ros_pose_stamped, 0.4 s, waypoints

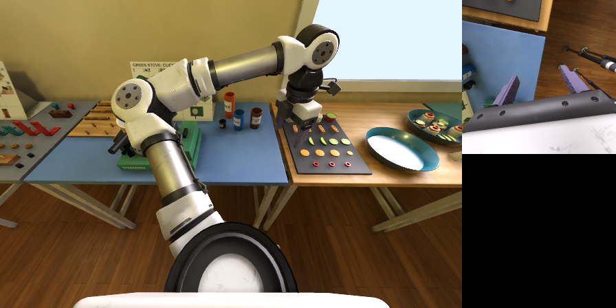R 594 -173 247, -2 -4 -100, -92 -38 4, 84. Base. Head 0 50. Camera 247 -1 568, 64 0 -77, 0 -100 0
pose: {position: {x: 0.5942, y: -0.1725, z: 0.2475}, orientation: {x: 0.832, y: -0.555, z: 0.002, w: 0.025}}
gripper: {position: 0.0838}
base: {forward: 0.0000, left: 0.0000, turn_left: 0.000}
head: {pan: 0.001, tilt: 0.872}

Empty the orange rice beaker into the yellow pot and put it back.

pose: {position: {x: 0.7184, y: -0.1133, z: 0.2155}, orientation: {x: 0.902, y: -0.411, z: 0.114, w: 0.065}}
